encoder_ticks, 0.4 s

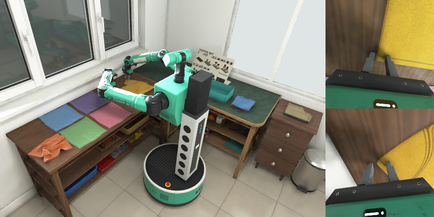R joints 99 14 -126 48 -64 65 -61, 819 -188 780, 14 0 -99, -99 1 -14, 32. L joints 88 16 -96 62 92 -83 -44, 735 92 776, 0 -1 -100, -100 -1 0, 28. Torso joints 480. Base. Camera -759 1210 1963, 49 -63 -60, -76 -64 5
3178,2209,619,2599,1319,2786,1351,32,3053,2234,959,2755,3091,1099,1548,28,480,0,0,2048

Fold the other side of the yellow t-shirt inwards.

3171,2207,619,2594,1317,2783,1349,32,3049,2232,959,2751,3089,1102,1546,28,480,0,0,2048
